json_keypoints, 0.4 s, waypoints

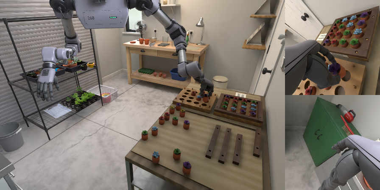R 259 -289 214, 0 0 -100, 100 0 0, 96, tips 15 -12 123, 26 105 124, 5 106 125, -16 106 122, -40 102 103. L 163 620 105, 0 0 -100, 26 -97 0, 16, tips 15 -25 124, 22 -68 125, 5 -45 63, -12 -43 56, -28 -40 51. Base. Camera 1100 166 622, -88 4 -46, 5 100 -2
{"right": {"points": [259.4, -288.9, 334.1, 201.2, -289.4, 214.2, 317.2, -289.4, 214.0], "thumb": [15.0, -12.0, 123.1], "index": [25.9, 105.4, 124.4], "middle": [5.0, 106.3, 125.3], "ring": [-16.1, 106.2, 121.7], "little": [-39.7, 102.0, 103.2]}, "left": {"points": [163.0, 619.6, 224.8, 167.7, 602.4, 104.7, 158.2, 637.6, 104.8], "thumb": [15.2, -24.7, 124.1], "index": [22.3, -67.6, 125.4], "middle": [5.0, -44.6, 62.7], "ring": [-11.8, -43.0, 55.6], "little": [-27.7, -39.9, 51.1]}, "base": [0.0, 0.0, 0.000]}

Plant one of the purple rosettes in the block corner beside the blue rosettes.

{"right": {"points": [259.5, -289.6, 334.4, 201.3, -290.2, 214.5, 317.3, -290.2, 214.2]}, "left": {"points": [162.2, 617.8, 182.5, 165.0, 608.2, 62.4, 159.6, 628.3, 62.5], "thumb": [17.2, -34.9, 122.0], "index": [21.3, -56.7, 122.5], "middle": [5.0, -44.7, 62.7], "ring": [-11.6, -43.1, 55.6], "little": [-27.5, -40.0, 51.0]}}
